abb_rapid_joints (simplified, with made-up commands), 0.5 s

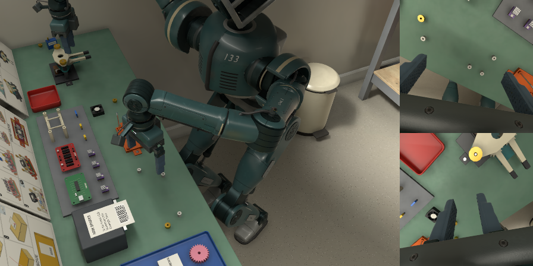R joints -10 133 7 96 -49 81 57, 403 -426 995, -1 -2 -100, -74 -67 2, 31. L joints 109 28 -89 79 -75 103 -127, 508 134 992, 0 0 -100, 0 -100 0, 110. Torso joints 257. Base. Camera 907 759 1839, -48 -50 -72, -74 68 2
T_ROB_R: MoveAbsJ [-10.5,133.1,6.7,95.7,-48.9,81.4,56.7], v10, fine, tool0;
T_ROB_R: g_MoveTo 30.8;
T_ROB_L: MoveAbsJ [109.4,27.7,-88.9,78.9,-74.8,103.0,-126.8], v10, fine, tool0;
T_ROB_L: g_MoveTo 110.0;
Set_torso [257.1];
Set_base [0.0,0.0,0.0];

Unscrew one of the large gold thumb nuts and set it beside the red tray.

T_ROB_R: MoveAbsJ [-11.6,133.8,1.8,91.6,-47.3,79.1,102.7], v80, fine, tool0;
T_ROB_L: MoveAbsJ [109.5,27.7,-88.9,78.9,-74.7,103.1,-126.8], v10, fine, tool0;
Set_base [-0.2,0.1,0.0];
